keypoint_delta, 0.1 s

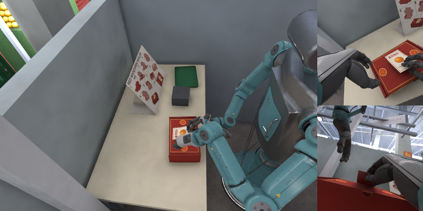R 86 842 565, -86 34 -37, -44 -87 23, 0, tips 15 46 123, 21 55 125, 4 58 124. L 56 786 453, 15 96 25, 99 -14 -4, 50, tips 15 -14 124, 21 -79 125, 4 -79 126. Base. Camera 952, -7 74 67, 100 10 0

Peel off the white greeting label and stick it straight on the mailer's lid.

R492484500500500500500500500t502511496i499490496m500496498 L500500500495501500504499500t500499500m500500500 B500500500
